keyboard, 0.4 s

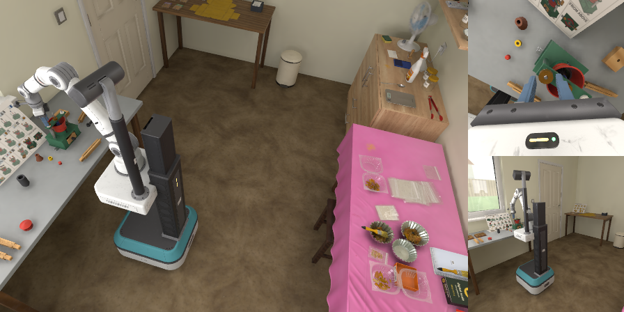R -976 1236 1222, 0 100 0, -42 0 91, 37. Base. Camera 1441, 6 77 64, 100 -7 0

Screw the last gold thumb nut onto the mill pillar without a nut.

> d68 r20 w34 q40
